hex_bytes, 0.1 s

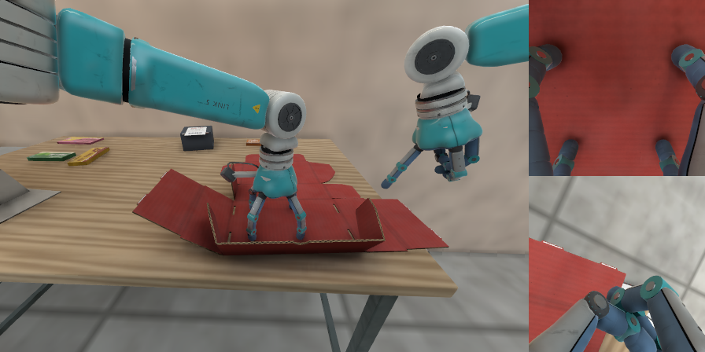R 334 171 310, 41 91 -12, -29 1 -96, 0, tips 0 25 79, -11 0 94, 0 -1 108, -98 0 106. L 21 272 320, 0 100 0, -73 0 68, 113, tips 0 63 123, 64 0 123, 0 -64 123, -64 0 123. Base. Head -2 28. Camera 1066, 0 47 88, 100 0 0

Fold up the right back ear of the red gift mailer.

7E56F982286B81E733FFF80080080080080080080080080080080080080080080080080080037F800800800800800800800800800800800800800800800800800
